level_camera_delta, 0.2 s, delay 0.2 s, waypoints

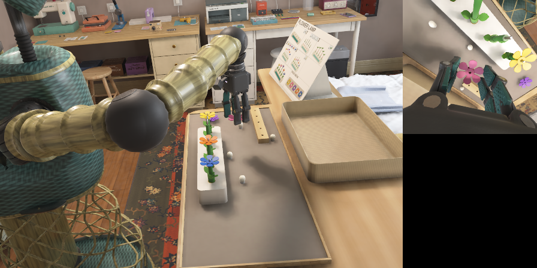R 64 516 1033, 1 100 0, -43 0 90, 51. Base. Camera 673, -4 49 87, 100 9 0

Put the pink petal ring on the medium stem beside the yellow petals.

R436463503500500501490 B500500500
